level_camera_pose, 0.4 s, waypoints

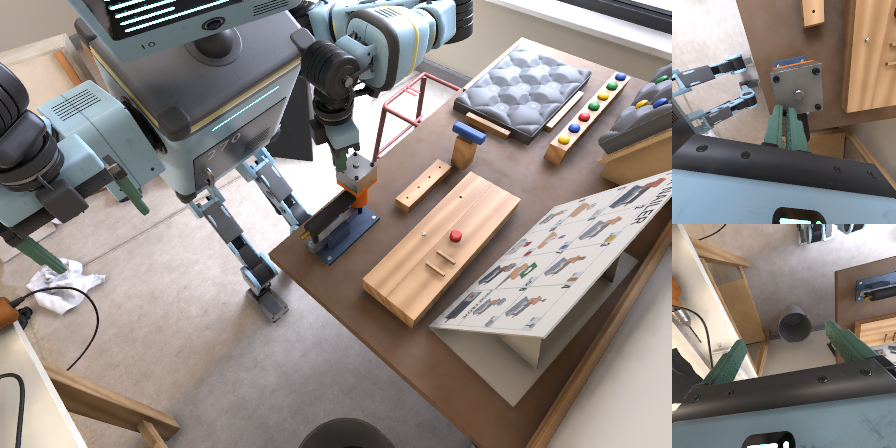R -342 405 289, 0 100 0, 70 0 72, 110. L -41 577 555, -1 100 0, 36 1 -93, 7. Base. Camera 768, -7 82 57, 100 8 0
R414601322500600500570500572110 L490644389499600500536501407007 B500500500

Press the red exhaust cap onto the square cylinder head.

L490644389499600501536501407018
